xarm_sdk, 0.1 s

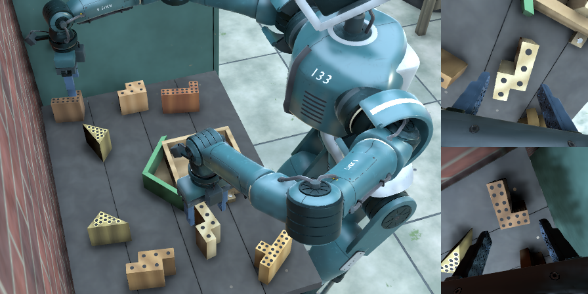R 598 -385 118, 0 -1 -100, -23 -97 0, 67. L 390 123 107, 0 -1 -100, -98 -20 0, 67. Base. Camera 613 875 1147, -22 -65 -73, -95 32 0
right.set_servo_cartesian([598.3, -385.1, 118.3, 179.8, -0.3, -13.2])
right.set_gripper_position(518)
left.set_servo_cartesian([390.0, 123.2, 107.0, 179.9, -0.6, -78.3])
left.set_gripper_position(516)
base.move(0.0, 0.0, 0.0)

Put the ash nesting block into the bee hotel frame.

right.set_servo_cartesian([598.5, -384.2, 118.2, 179.8, -0.4, -13.2])
left.set_servo_cartesian([390.2, 125.3, 104.0, 179.9, -0.6, -78.3])
